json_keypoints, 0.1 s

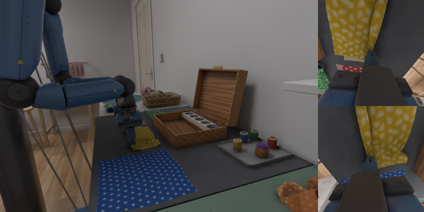R 309 -171 23, 4 0 -100, 99 -17 4, 2. L 336 -3 22, 4 -1 -100, -99 16 -4, 2. Base. Camera 108 -828 332, 44 87 -24, 89 -46 -4
{"right": {"points": [303.8, -170.3, 142.5, 297.9, -168.8, 22.1, 319.5, -172.5, 23.0]}, "left": {"points": [331.1, -2.4, 142.0, 325.1, -1.7, 21.6, 346.8, -5.3, 22.5]}, "base": [0.0, 0.0, 0.000]}

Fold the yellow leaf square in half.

{"right": {"points": [302.5, -169.6, 142.1, 295.4, -168.0, 21.7, 319.4, -172.1, 22.7]}, "left": {"points": [331.1, -2.1, 141.5, 323.1, -1.0, 21.1, 348.0, -5.1, 22.1]}, "base": [0.1, 0.0, 0.000]}
